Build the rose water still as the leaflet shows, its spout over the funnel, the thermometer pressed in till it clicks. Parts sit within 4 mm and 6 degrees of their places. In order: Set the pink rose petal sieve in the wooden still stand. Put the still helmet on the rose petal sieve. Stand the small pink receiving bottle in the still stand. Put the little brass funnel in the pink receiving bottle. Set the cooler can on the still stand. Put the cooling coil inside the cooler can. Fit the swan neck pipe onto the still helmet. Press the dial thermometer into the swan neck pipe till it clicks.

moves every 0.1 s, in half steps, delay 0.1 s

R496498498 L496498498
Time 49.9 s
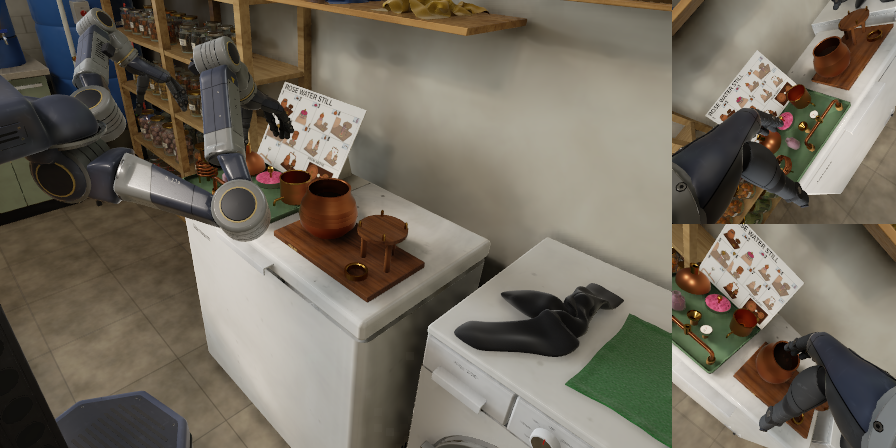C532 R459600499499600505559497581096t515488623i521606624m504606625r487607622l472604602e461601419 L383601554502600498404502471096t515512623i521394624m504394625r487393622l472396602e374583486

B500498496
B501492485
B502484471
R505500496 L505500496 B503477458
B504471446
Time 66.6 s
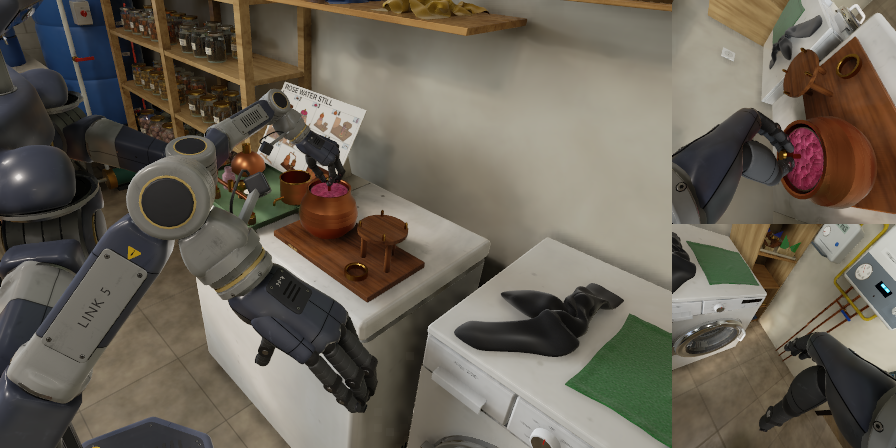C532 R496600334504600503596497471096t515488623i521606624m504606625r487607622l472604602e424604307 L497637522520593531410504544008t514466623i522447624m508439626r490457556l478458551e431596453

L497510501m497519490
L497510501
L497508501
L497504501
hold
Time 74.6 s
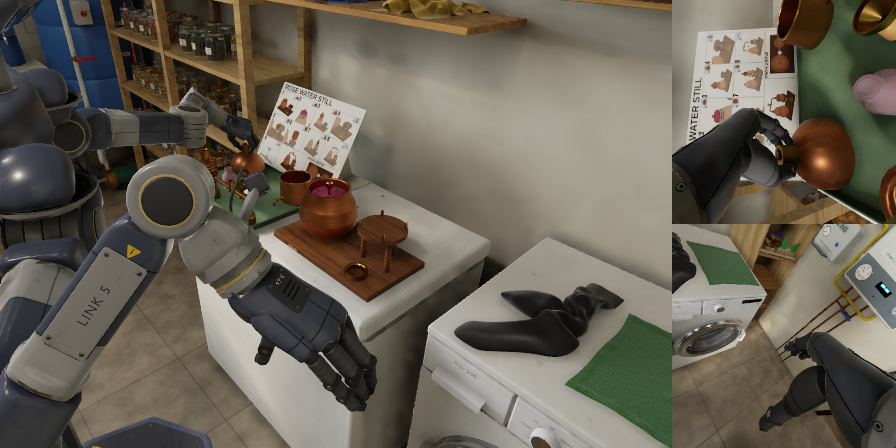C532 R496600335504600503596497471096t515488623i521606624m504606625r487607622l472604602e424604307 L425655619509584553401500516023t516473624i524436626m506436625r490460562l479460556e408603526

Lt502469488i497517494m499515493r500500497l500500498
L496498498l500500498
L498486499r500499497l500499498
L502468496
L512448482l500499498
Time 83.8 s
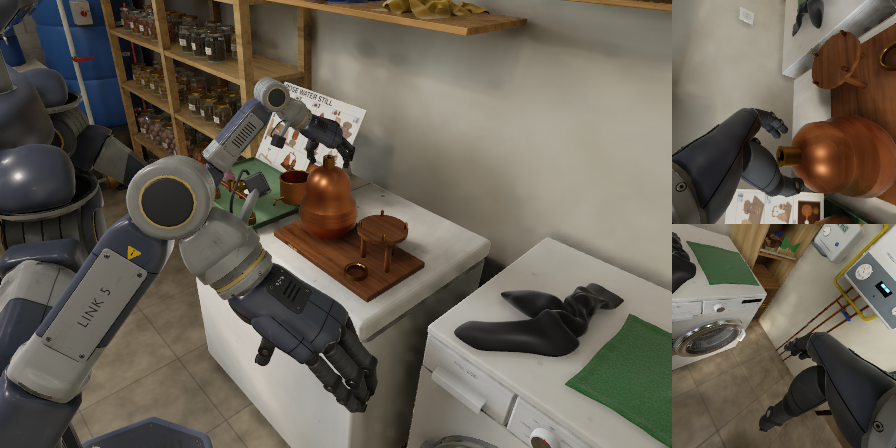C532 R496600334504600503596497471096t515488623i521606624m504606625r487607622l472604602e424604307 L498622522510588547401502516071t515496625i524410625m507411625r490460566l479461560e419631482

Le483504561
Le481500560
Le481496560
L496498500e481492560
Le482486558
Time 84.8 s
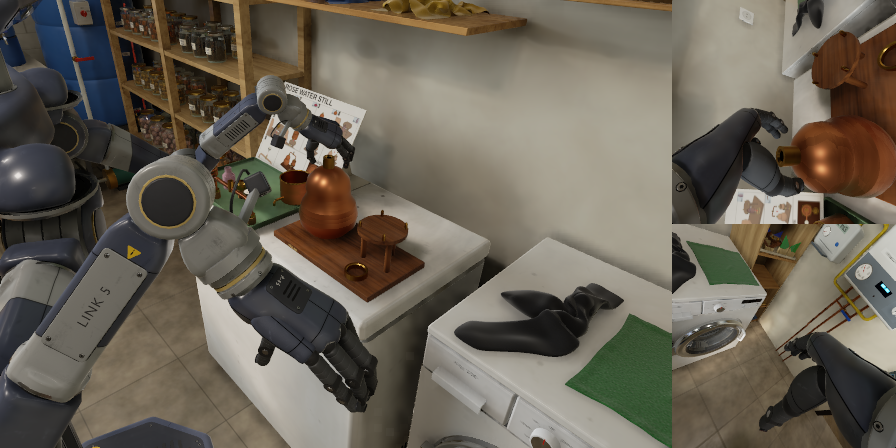C532 R496600334504600503596497471096t515488623i521606624m504606625r487607622l472604602e424604307 L498622522510588547401503516071t515496625i524410625m507411625r490460566l479461560e408624514

L497496501e483462548
L496482500e495466529
L495466502
L489446508500504500500
L475438516500506500500
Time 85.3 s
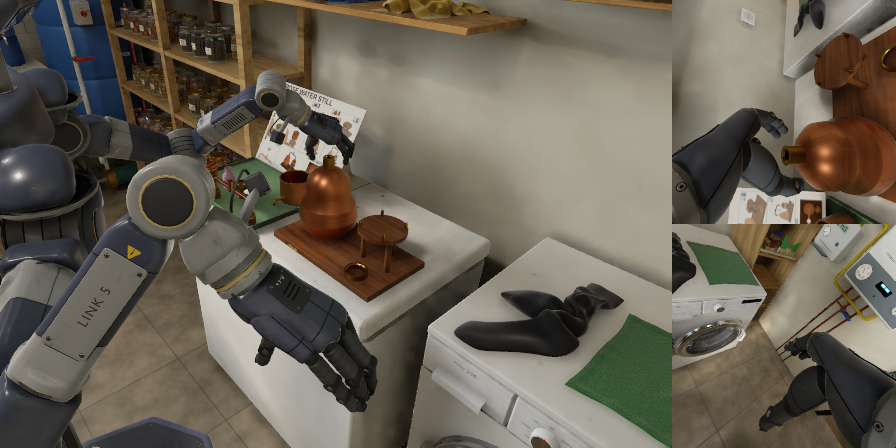C532 R496600334504600503596497471096t515488623i521606624m504606625r487607622l472604602e424604307 L497617522510588547401503516071t515496625i524410625m507411625r490460566l479461560e407615522

L447456539501510498500
L421482557503516499500
L409502567503518499500
L409514567504520497500
L413520564504520497500
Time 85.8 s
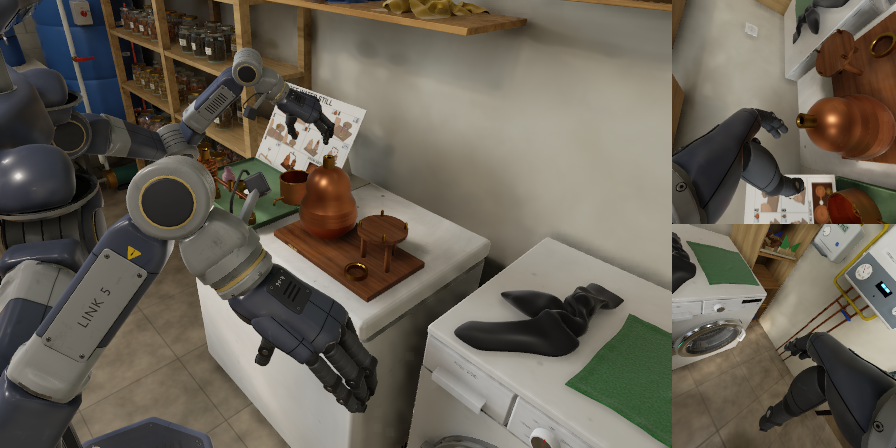C532 R496600335504600503596497471096t515488623i521606624m504606625r487607622l472604602e424604307 L480610535517586547404503529071t515496625i524410625m507411625r490460566l479461560e392621530

L414522562504522500500e419536515
L414524562504524500500
L413528564504524497500
L413530564504524497500
L414530562505524498500
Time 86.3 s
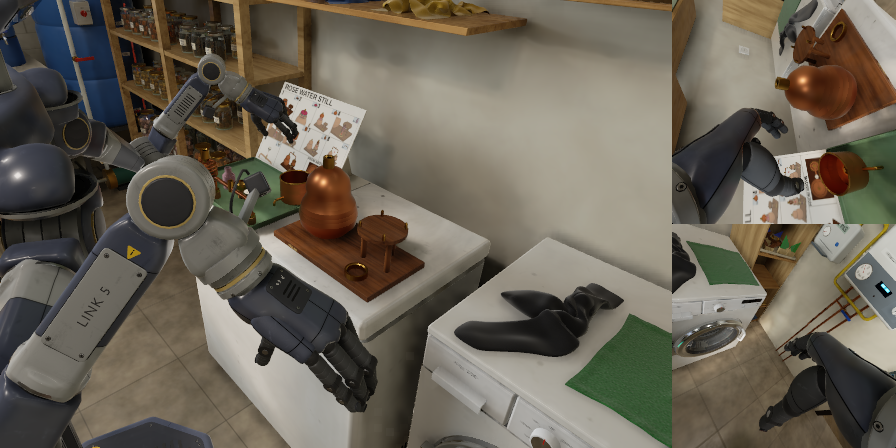C532 R496600335504600503596497471096t515488623i521606624m504606625r487607622l472604602e424604307 L457617552530584546413504549071t515496625i524410625m507411625r490460566l479461560e371631531

L415532563504524500500
L415534563504524500500
L416536561505524498500
L417540560505522498500
L420544559504522500500
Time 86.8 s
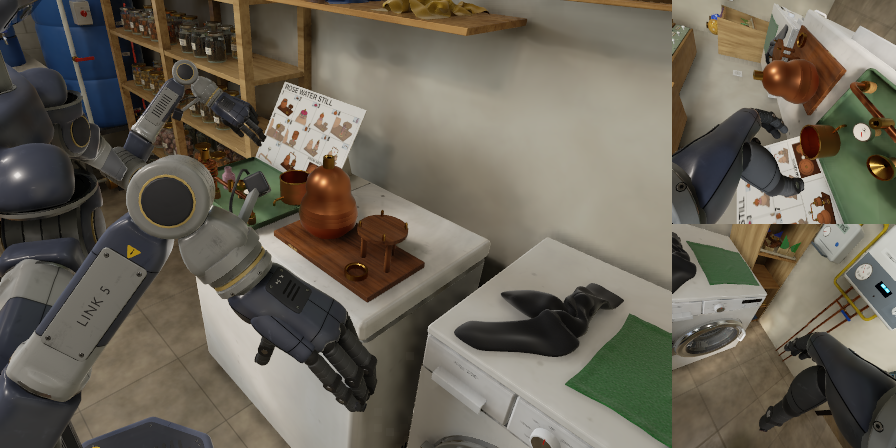C532 R496600335504600503596497471096t515488623i521606624m504606625r487607622l472604602e424604307 L435627568541581542427502568071t515496625i524410625m507411625r490460566l479461560e357636528

L423548558504520500500e463496500
L427556554504518497500e466496500
L433562548503516499500
L450562537503512499500
L467556523503508499500
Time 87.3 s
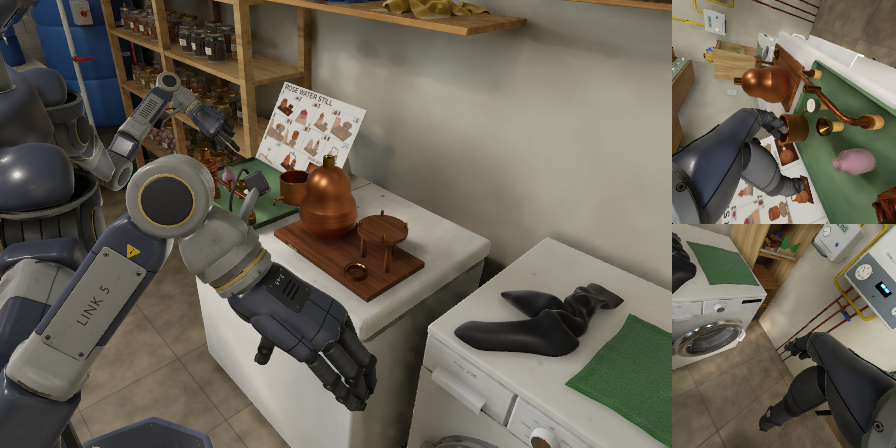C532 R496600335504600503596497471096t515488623i521606624m504606625r487607622l472604602e424604307 L416642583549579536440501580071t515496625i524410625m507411625r490460566l479461560e350635528

L480546512502504501500
L491532504
hold
L498502499
hold
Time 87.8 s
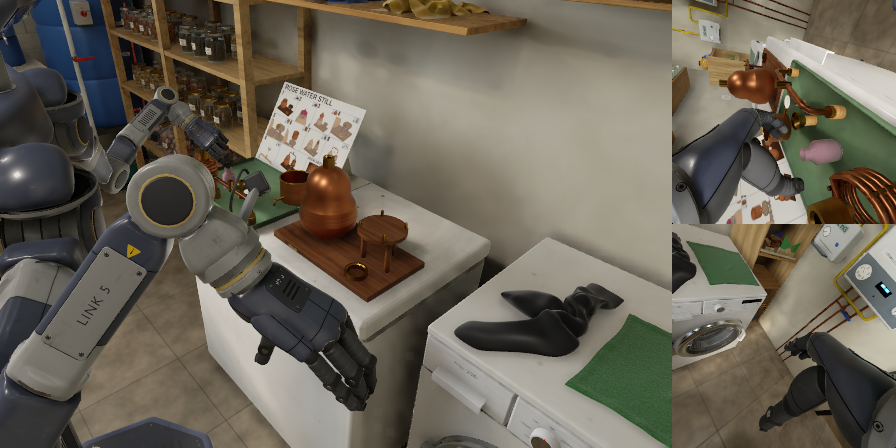C532 R496600335504600503596497471096t515488623i521606624m504606625r487607622l472604602e424604307 L413651585550579535442500581071t515496625i524410625m507411625r490460566l479461560e349637526

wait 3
L501498498
hold
hold
L498502499i500502500m500501500
L502510501t500496500i500506500m500505500
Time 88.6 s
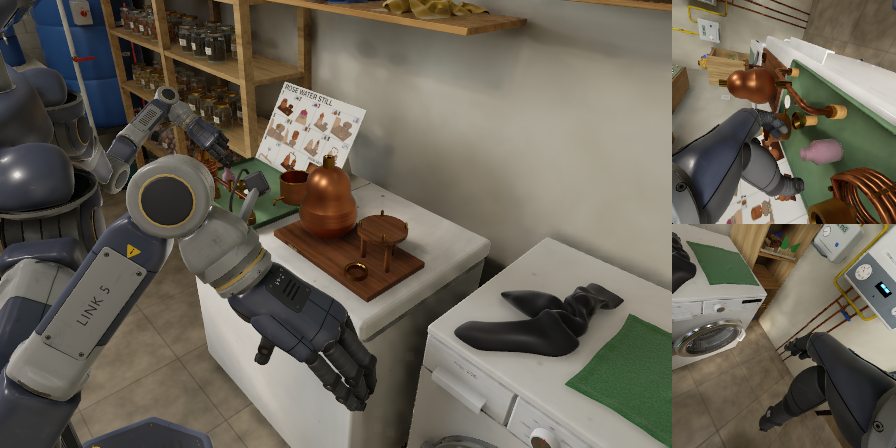C532 R496600335504600503596497471096t515488623i521606624m504606625r487607622l472604602e424604307 L413651585550579535442500581070t515496625i524411625m507411625r490460566l479461560e349637526

L503520504
L504536505t500496500i500506500m500505500
L504546505t500496500i500506500m500505500
L502550501t500496500i500505500m500505500
L500546500i500505500m500505500
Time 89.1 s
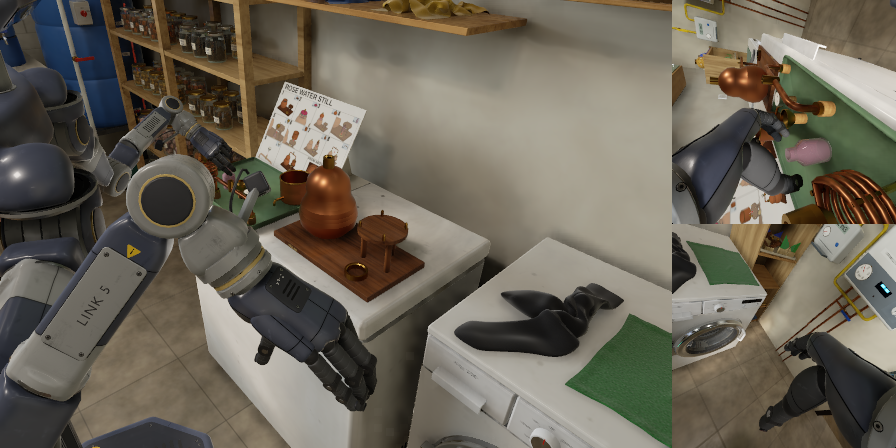C532 R496600335504600503596497471096t515488623i521606624m504606625r487607622l472604602e424604307 L415662586550579535442501581054t515490625i524421625m507420625r490460566l479461560e351639525

L500534500t500496500i500505500m500505500
L498524499t500496500i500505500m500505500
Lt500496500i500505500m500505500
L498502499t500496500i500505500m500504500
Lt500495500i500505500m500504500
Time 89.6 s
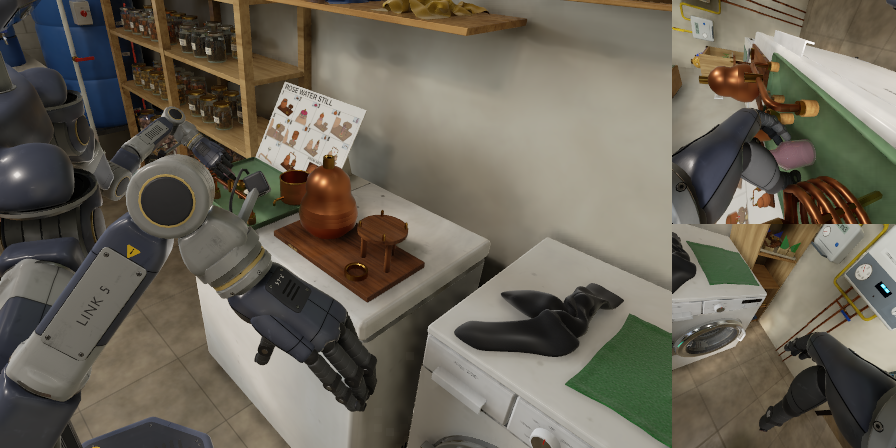C532 R496600335504600503596497471096t515488623i521606624m504606625r487607622l472604602e424604307 L415667586550579535442500581042t515485625i524428625m507427625r490460566l479461560e351640523

Lt500495500i500505500m500504500
Lt500495500i500502500m500504500
Lt500498500i500501500m499500500
Lt501486497i499506498m499505498r500500499l500500499
Lt502475494i498512497m499510497r500500497l501500497
Lt503468490i498516496m500514495
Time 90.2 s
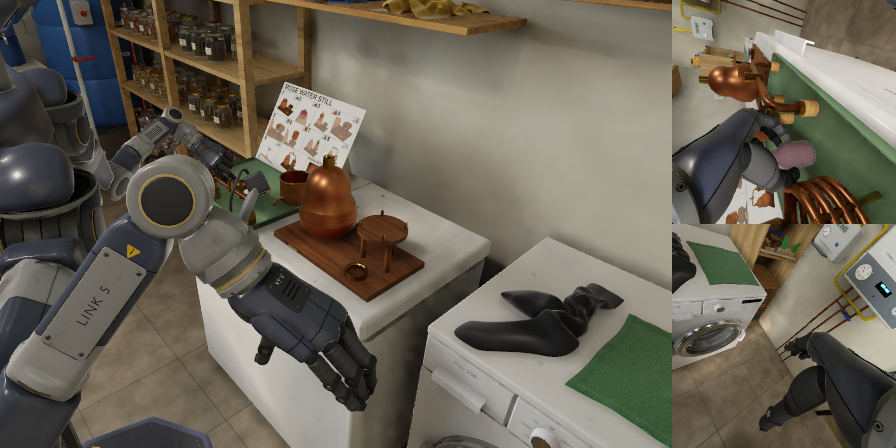C532 R496600335504600503596497471096t515488623i521606624m504606625r487607622l472604602e424604307 L415667586550579535442500581035t515480624i524430625m506429625r490460565l479461558e351640523

Lm500514495r500500497l501499497
Lt503469490i498518495m500515494r500500497l501500497
Lr500500497l500500498
L498496499r500500497l500500498
L498482499
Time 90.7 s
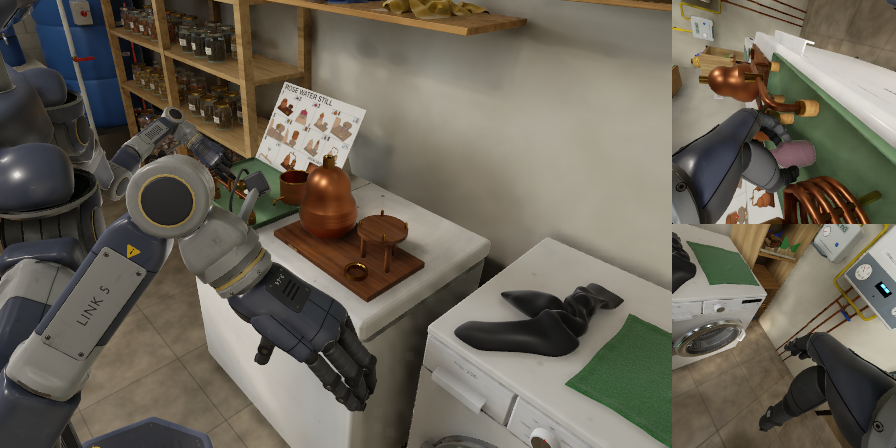C532 R496600335504600503596497471096t515488623i521606624m504606625r487607622l472604602e424604307 L415667586550579535442500581034t515479624i524430625m506430625r490460560l479461554e351640523

L498464499r500499497l500499498
L502440492e492488511
L506422481
L515414460r499499498l500499499
L523416442
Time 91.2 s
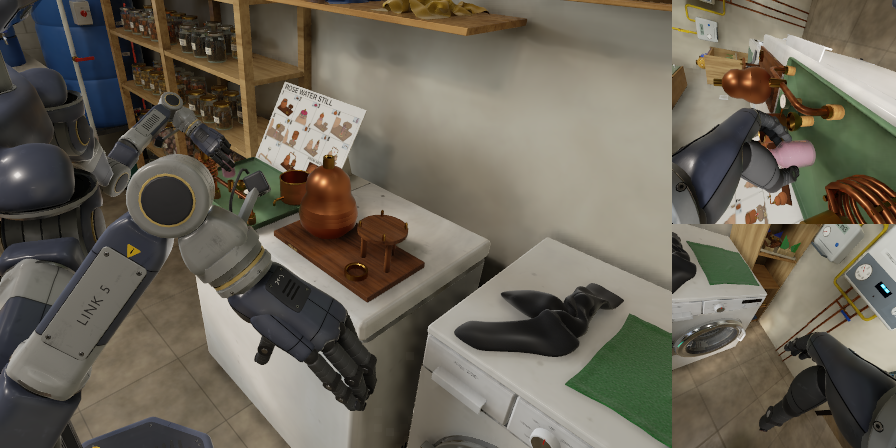C532 R496600335504600502596497471096t515488623i521606624m504606625r487607622l472604602e424604307 L417650582550579536442500581034t515479624i524430625m506430625r490459557l479459552e350638525

L530428425
L534442413r500498499l500499499
L537456406
L539466403e511520481
L538474400e511518479
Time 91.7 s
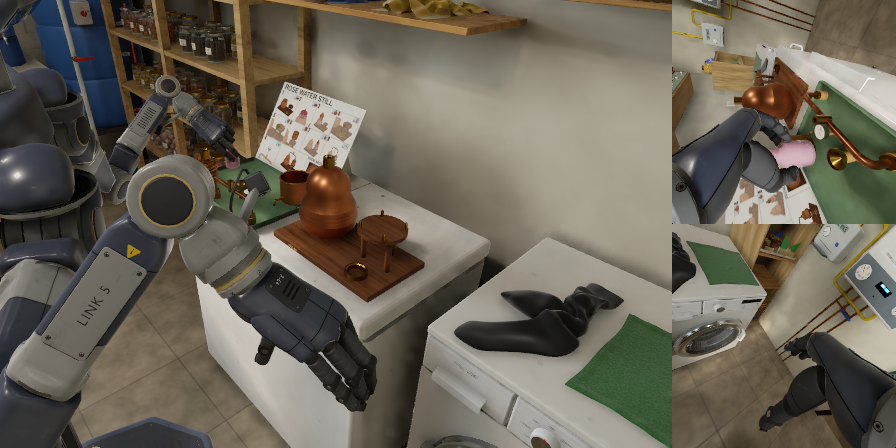C532 R496600335504600502596497471096t515488623i521606624m504606625r487607622l472604602e424604307 L426635559549579536441500581034t515479624i524430625m506430625r490457556l478458551e353643521

L541480399497500501500e516518479
L546486400
L547490401
L551492402
L555494407
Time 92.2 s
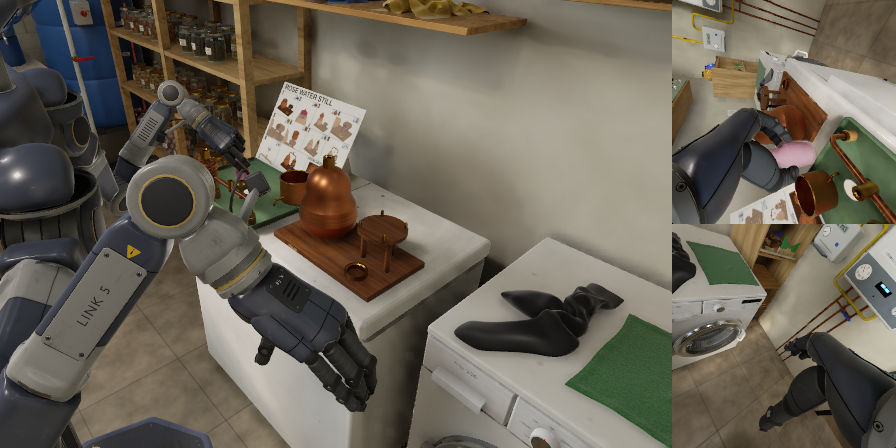C532 R496600335504600503596497471096t515488623i521606624m504606625r487607622l472604602e424604307 L440632531549580536441500581034t515479624i524430625m506430625r490457556l478458551e359647515

L561498410
L564502412
L568506417
L573508421e545490504
L577512426500500500500
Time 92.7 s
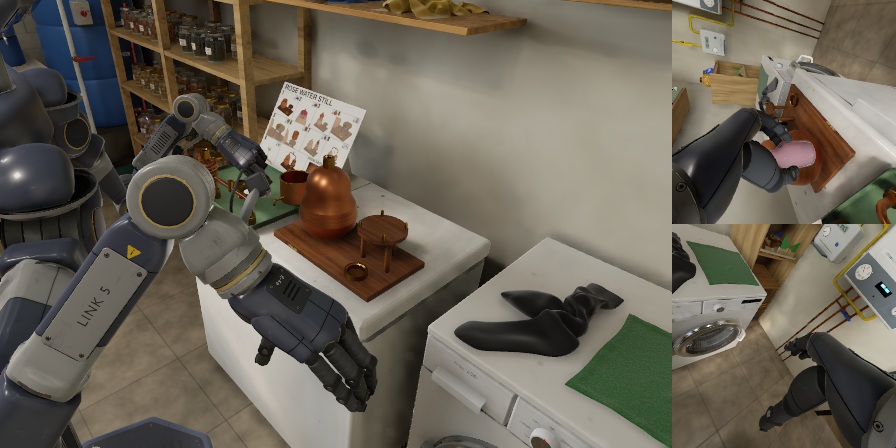C532 R496600335504600503596497471096t515488623i521606624m504606625r487607622l472604602e424604307 L461633506548580536441500581034t515479624i524430625m506430625r490457556l478458551e371647515

L579514429
L583518436
L585520440
L588524443
L589526446498500499500t502470491
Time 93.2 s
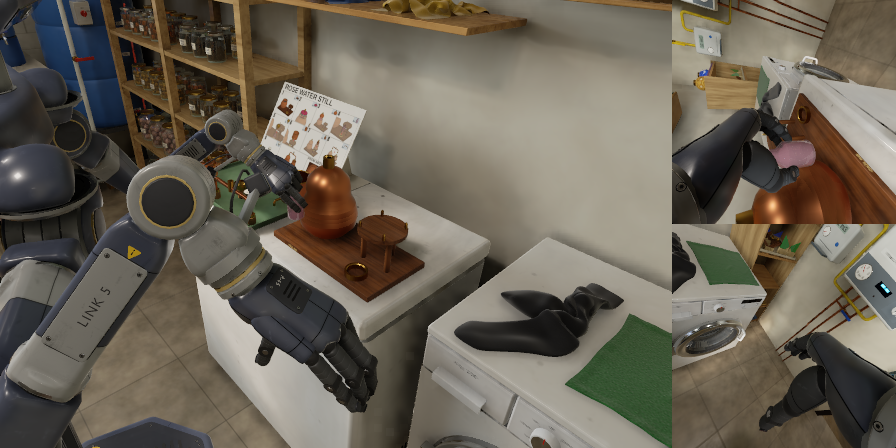C532 R496600334504600503596497471096t515488623i521606624m504606625r487607622l472604602e424604307 L482638490548580536441500581034t515479624i524430625m506430625r490457556l478458551e387642513

L588528448
L587530449
L586536451
L582540454
L569544460
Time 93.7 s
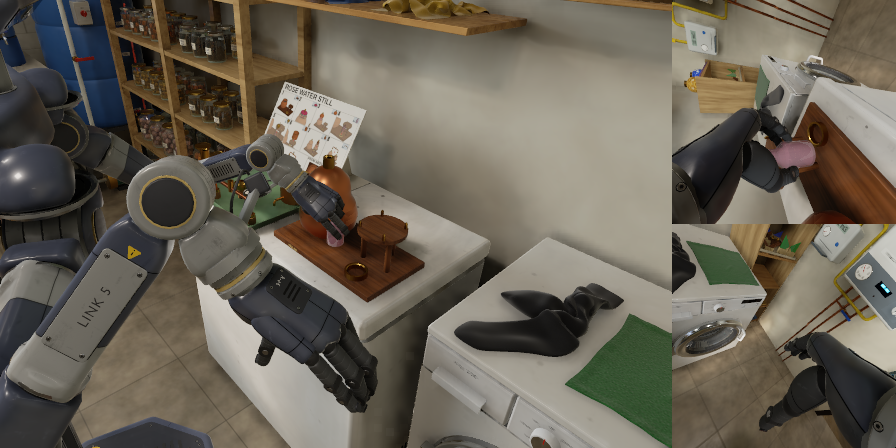C532 R496600334504600503596497471096t515488623i521606624m504606625r487607622l472604602e424604307 L506648475548581535441500581034t515479624i524430625m506430625r490457556l478458551e404636506

L552544471
L531540485
L514530496
L501516503
L498504504
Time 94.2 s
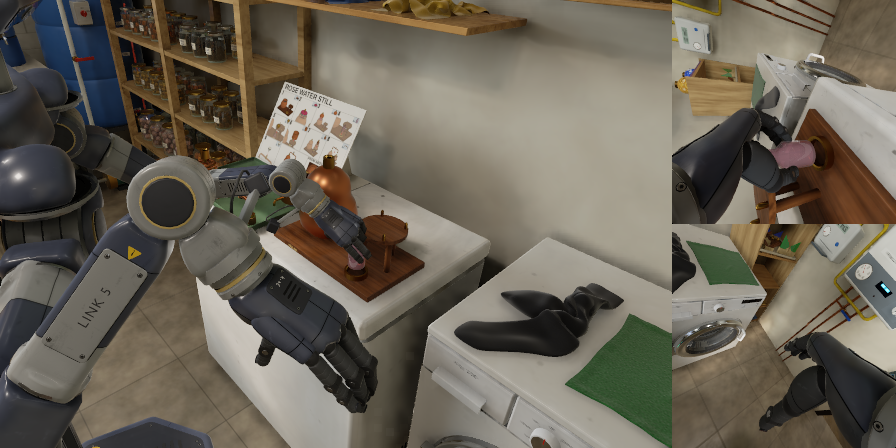C532 R496600334504600503596497471096t515488623i521606624m504606625r487607622l472604602e424604307 L515657470548580535441500581034t515479624i524430625m506430625r490457556l478458551e408636501

L498500504
hold
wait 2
L496498503
hold
L496498503
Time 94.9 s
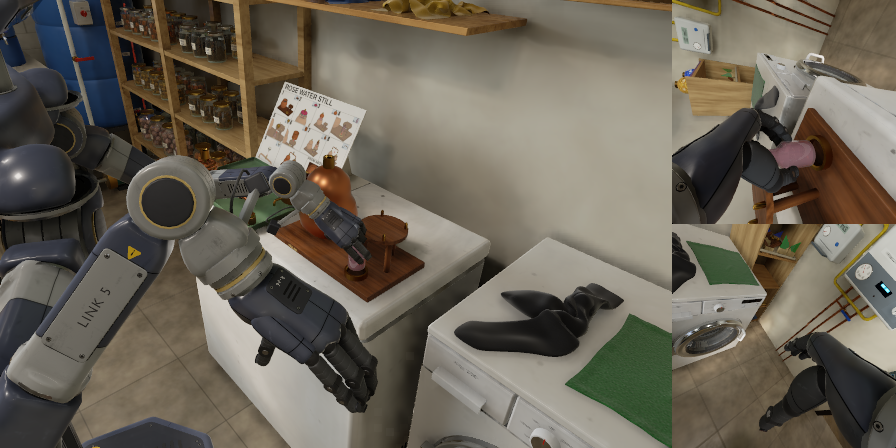C532 R496600334504600503596497471096t515488623i521606624m504606625r487607622l472604602e424604307 L515657470548580535441500581034t515479624i524430625m506430625r490457556l478458551e407636501

hold
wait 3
L497498501497500501500
L497502501496500503500
L499506502496500503500
L500508500
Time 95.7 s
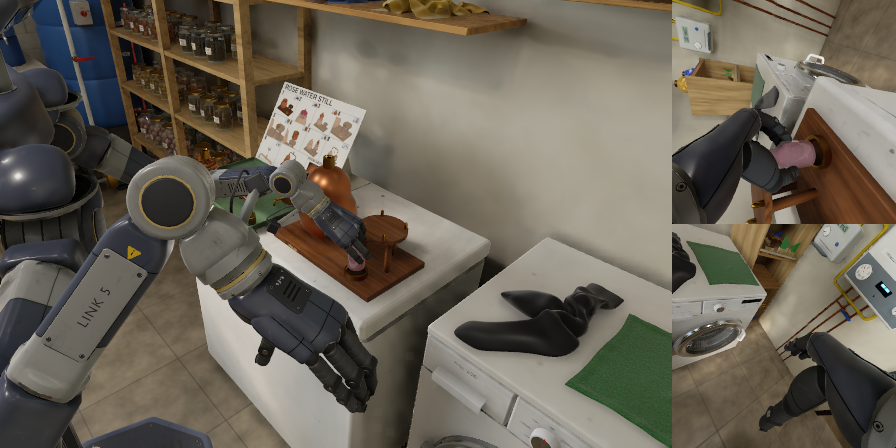C532 R496600334504600503596497471096t515488623i521606624m504606625r487607622l472604602e424604307 L515658471547582533441501581034t515479624i524430625m506430625r490457556l478458551e407636501

L498508499
L497508501
L497508501
L497508501
L497508501i497519494m500515495
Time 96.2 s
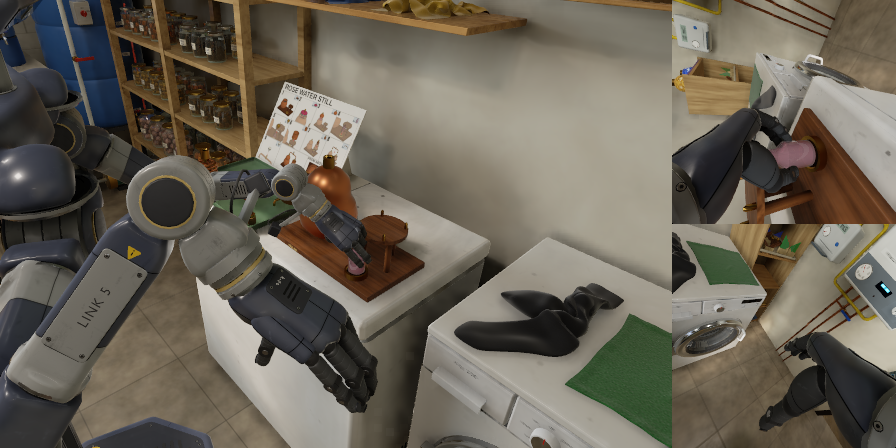C532 R496600334504600503596497471096t515488623i521606624m504606625r487607622l472604602e424604307 L515661470547582533441501581034t515479624i524430625m506430625r490457556l478458551e407636501

L497506501
L496506500
L496508500
L497508501
L497506501
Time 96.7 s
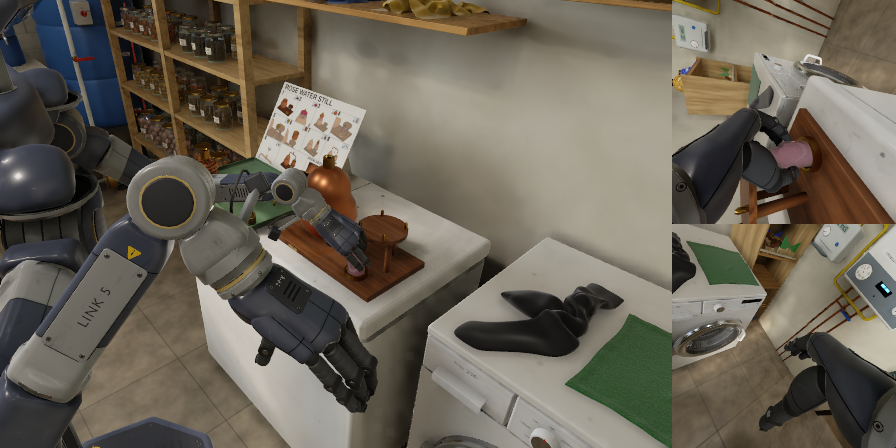C532 R496600334504600503596497471096t515488623i521606624m504606625r487607622l472604602e424604307 L515663470547582533441501581034t515479624i524431625m507430625r490457556l478458551e406637500

hold
hold
hold
L497500501499500502500
Lt503476494i498514496m499511496
Lt501492499i499505499m500504499
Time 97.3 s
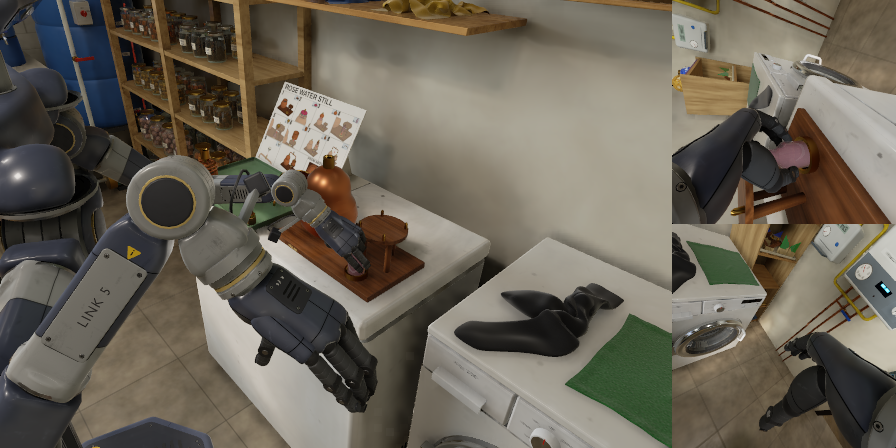C532 R496600334504600503596497471096t515488623i521606624m504606625r487607622l472604602e424604307 L515664470547582533441501581034t515480624i524431625m507430625r490457556l478458551e406637500

Lt500501500i500499500m500499500
Lt500502500i500498500m501498500
Lt500502500i500497500m500497500
Lt500503500i500496500m500496500
Lt501510500i500488500m500488500r500502504l500502503
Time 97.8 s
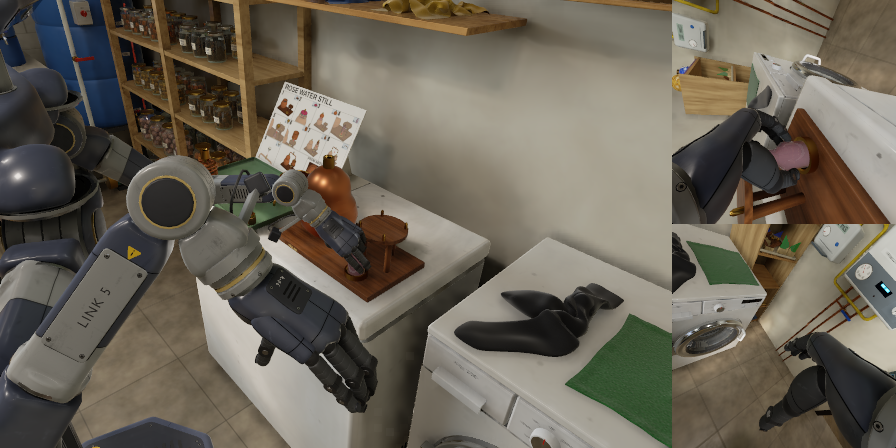C532 R496600334504600503596497471096t515488623i521606624m504606625r487607622l472604602e424604307 L515664470546582533441501581044t514484625i524426625m507425625r490457556l478458551e406637500

Lt501514500i500484500m500484500l500501503
Lt500510500r500502507l501502505
Lm499494500r500500504l501501502
Lt500501500r500500504l500500502
Lr500500502l501501503
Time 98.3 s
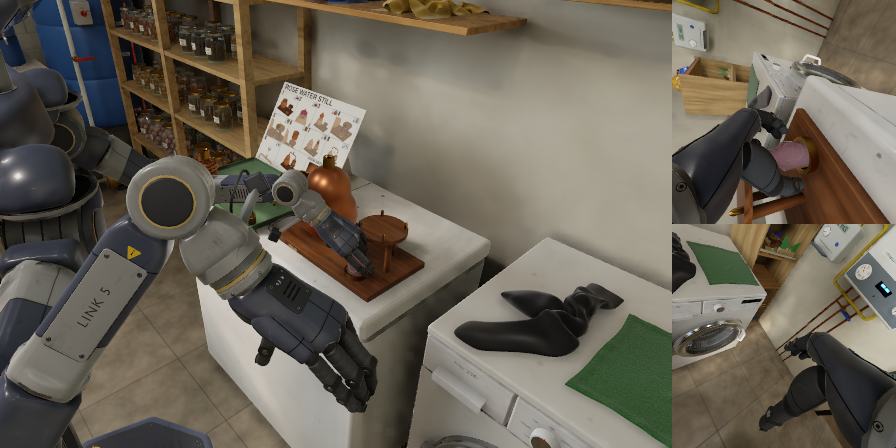C532 R496600334504600503596497471096t515488623i521606624m504606625r487607622l472604602e424604307 L515664470546582533441501581070t515496625i524411625m506411625r490459563l478460556e406637500

Lr500500502
Lr500500502l501501503
L497496501
L497482501r500501501l500500501
L497464501e510484510
L496442503
L493424505
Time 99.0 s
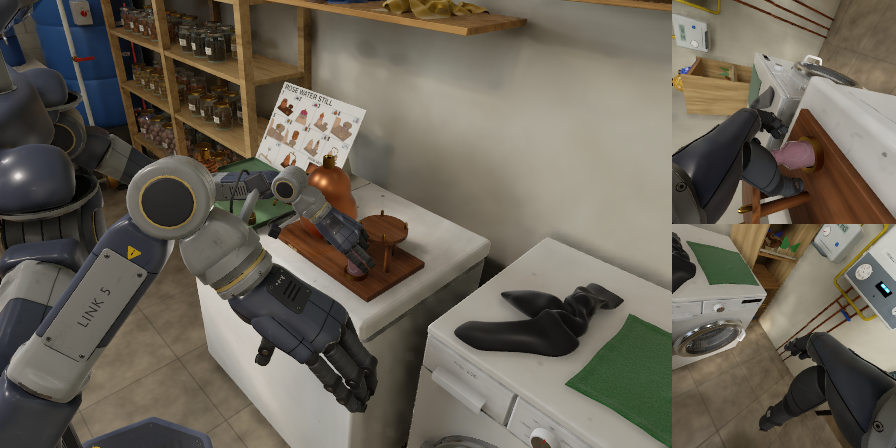C532 R496600334504600503596497471096t515488623i521606624m504606625r487607622l472604602e424604307 L515659470546582533441501581070t515496625i524411625m506411625r490460566l479461559e408635502

L471422520
L446432541499500502500
L427454558
L416476566498502504500
L413492568498502504500
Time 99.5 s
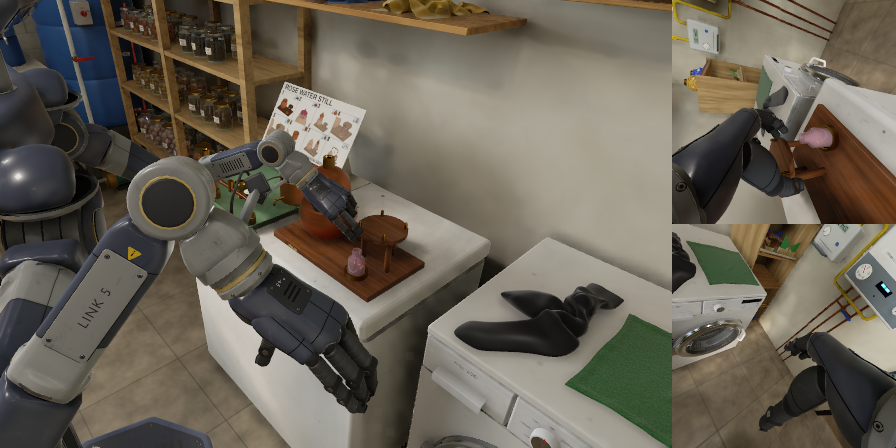C532 R496600334504600503596497471096t515488623i521606624m504606625r487607622l472604602e424604307 L503642480546583532441501581070t515496625i524411625m506411625r490460566l479461559e401636510

L413498568498502504500
L413502568498502504500e430526523
L414504569498502504500
L415504572497502505500
L416504575
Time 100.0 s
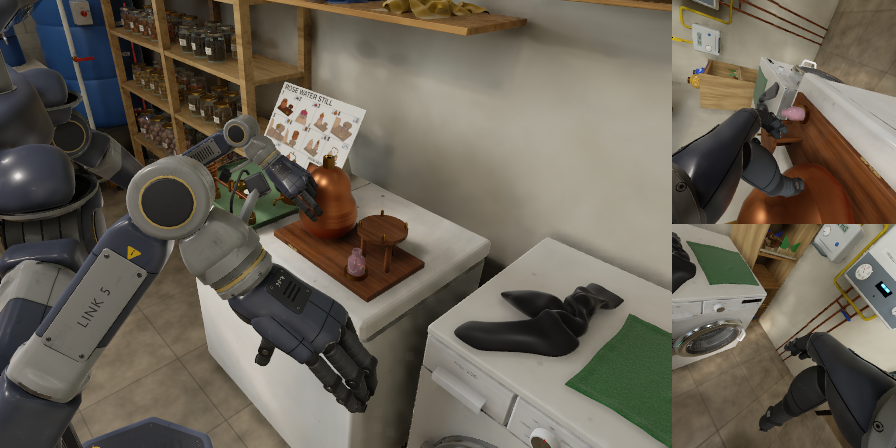C532 R496600334504600503596497471096t515488623i521606624m504606625r487607622l472604602e424604307 L480642498545584530443501582070t515496625i524411625m506411625r490460566l479461559e382643515

L420504579498500504500
L424506581499502506500
L425506582
L428506586498502504500
L432504588498502504500
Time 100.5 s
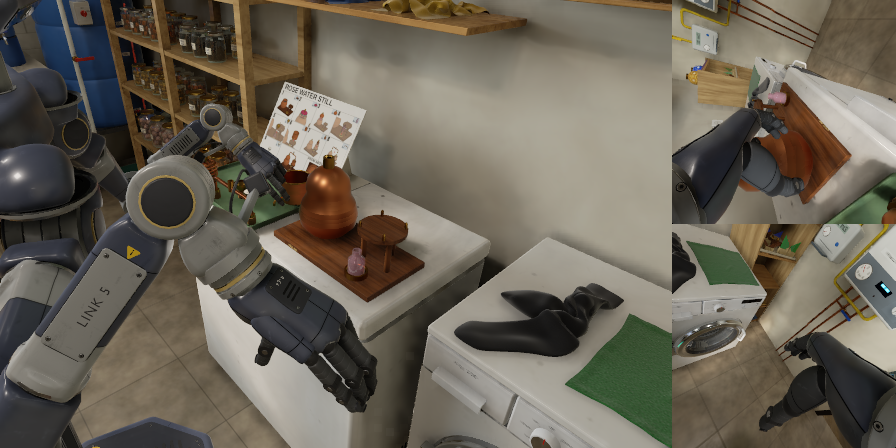C532 R496600334504600503596497471096t515488623i521606624m504606625r487607622l472604602e424604307 L459643520543586528444501583070t515496625i524411625m506411625r490460566l479461559e368647516

L435504590497502505500e466488520
L437504591e469482524
L439504594498500504500
L442506594498500504500
L443510592
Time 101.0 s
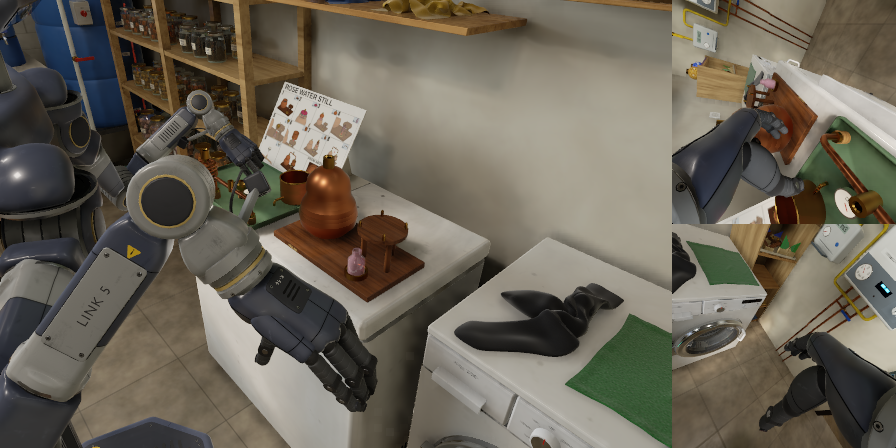C532 R496600335504600503596497471096t515488623i521606624m504606625r487607622l472604602e424604307 L442645545540588525445501584070t515496625i524411625m506411625r490460566l479461559e360643521

L444516590501502503500
L446520587500502504500
L455528574
L465534556
L477534533
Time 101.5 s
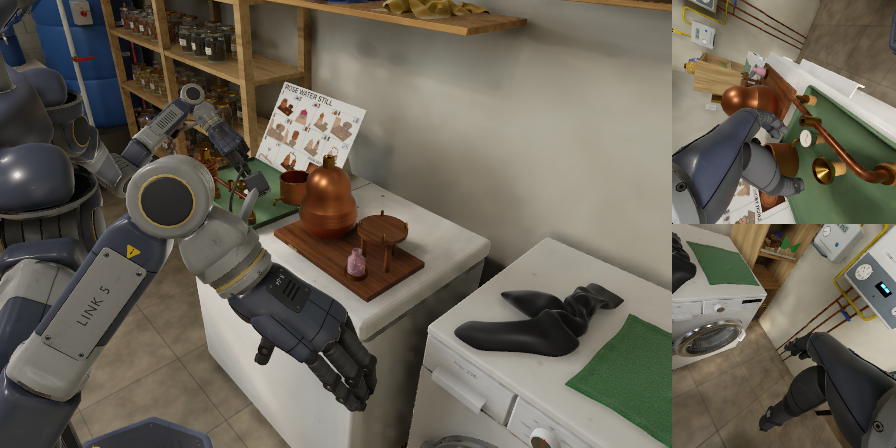C532 R496600335504600503596497471096t515488623i521606624m504606625r487607622l472604602e424604307 L429651567539589524446501584070t515496625i524411625m506411625r490460566l479461559e356638526

L490528515
L496516503
hold
hold
hold
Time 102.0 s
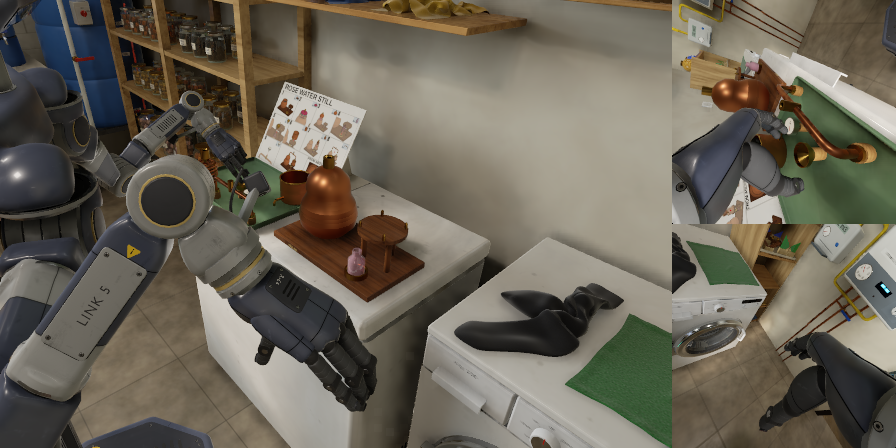C532 R496600335504600503596497471096t515488623i521606624m504606625r487607622l472604602e424604307 L427656570539589524446500584070t515496625i524411625m506411625r490460566l479461559e356638526

hold
L499500497
hold
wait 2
L500508500t500496500i500505500m500505500e495498502
L504518502
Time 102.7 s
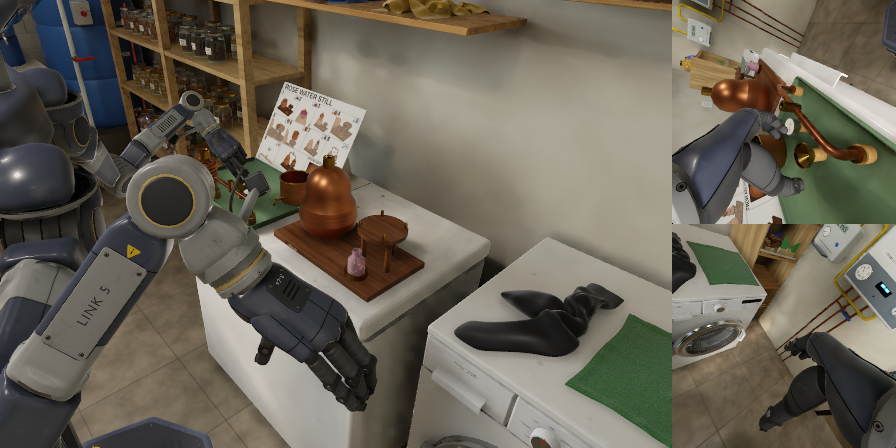C532 R496600335504600503596497471096t515488623i521606624m504606625r487607622l472604602e424604307 L427657570538589524446500584068t515495625i524412625m506412625r490460566l479461559e355638526

L503528504t500496500i500505500m500505500
L504532502t500496500i500505500m500505500
L502528501t500496500i500505500m500505500
L500520500i500505500m500505500
L498510499t500496500i500505500m500505500
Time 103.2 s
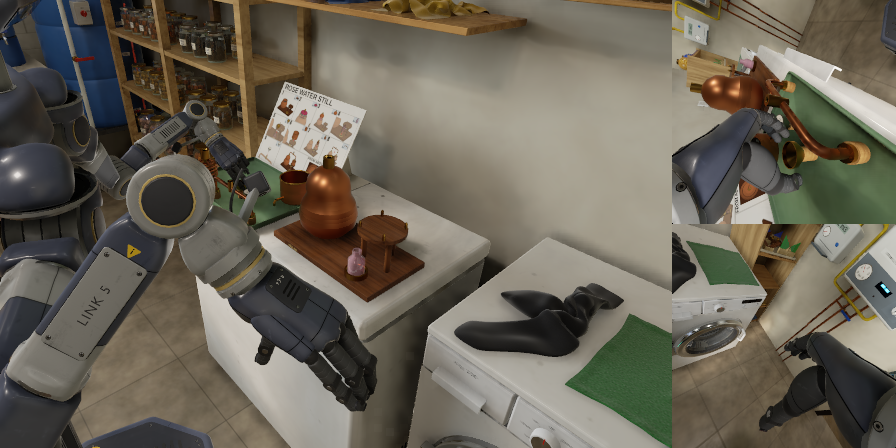C532 R496600335504600503596497471096t515488623i521606624m504606625r487607622l472604602e424604307 L428664571539589524446500584054t515489625i524421625m506420625r490460566l479461559e356640524

Lt500496500i500505500m500505500
Lt500496500i500505500m500505500
Lt500496500i500505500m500505500
Lt500495500i500505500m500505500
Lt500495500i500505500m500505500
